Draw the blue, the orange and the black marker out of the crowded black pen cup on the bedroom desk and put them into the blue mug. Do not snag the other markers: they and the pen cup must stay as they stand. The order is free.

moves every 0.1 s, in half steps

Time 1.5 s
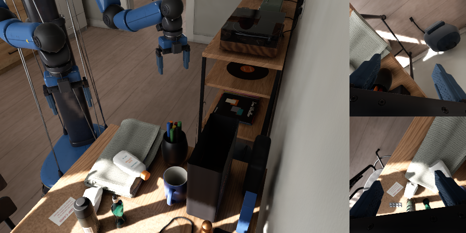C540 R416627412500600500593500536094e355576464 L496627470500600500593500536094e437591519

L500500500500500500460
L496500487496500498460
R500498500 L493500466492498497460
L488502443485498492500
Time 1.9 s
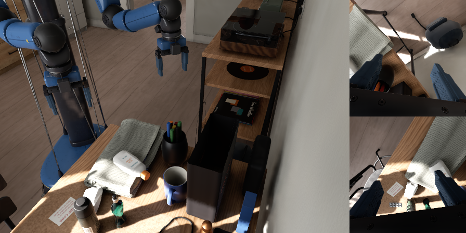C540 R416627412500600500593500536094e355576464 L495627465502600496593500537081e437591519

L486504420475496488460
L482504410469496488460
L482502407468496486460
L483500409467496485500
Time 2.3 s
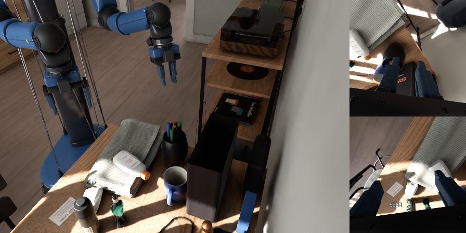C540 R416627412500600500593500536094e355576464 L491628445512596474592499540024e433592518

L483500409467496485500
L483502409468496486500
L483500409468496486500
L484498419472496488500
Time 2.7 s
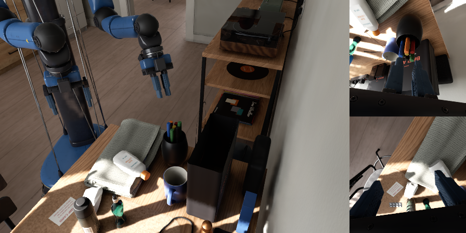C540 R416627412500600500593500536094e355576464 L488628426523585453590499543020e429593517

L485500437479496492500
L491498462487498495500
L498498486
hold
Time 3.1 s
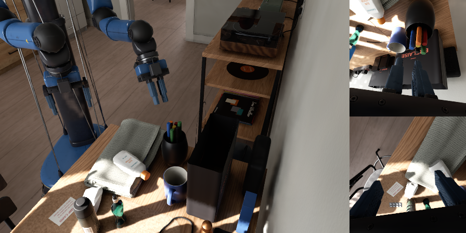C540 R416627412500600500593500536094e355576464 L486628419526581447590500544020e427593516

hold
hold
hold
R500502500 L500498500
R500506500e500506500 Le501506499
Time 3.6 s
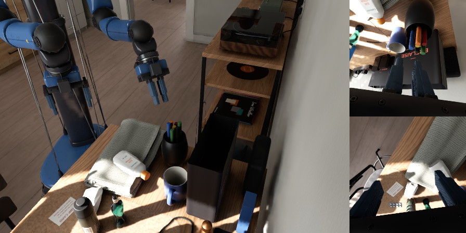C540 R416627412500600500593500536094e355576464 L486628419526581447590500544020e427593516

R499512501e500514500 Le501512499
R499518501e500520500 Le502518496
R500522500e500526500 Le503524494
R500528500e500530500 L500498500e503528494
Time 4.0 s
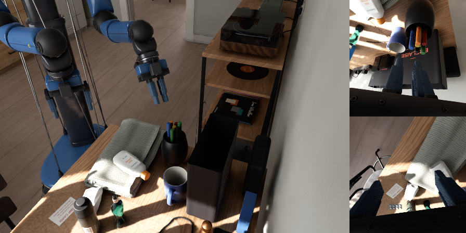C540 R415631412500600500593500536094e355580464 L486628419526581447590500544020e428597515

R500532500e500534500 Le504532493
R500536500e500538500 Le506534492
R500538500e500540500 Le506536492
R500538500e500540500 Le506536489
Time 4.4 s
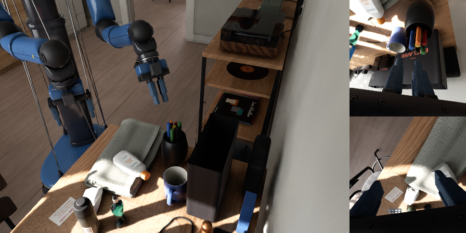C540 R416639412500600500593500536094e355588464 L486628419526581447590500544020e429604514

R500540500e500542500 Le506536489
R500540500e500542500 Le507536488
R500538500e500540500 Le507534488
R500536500e500538500 Le507532488
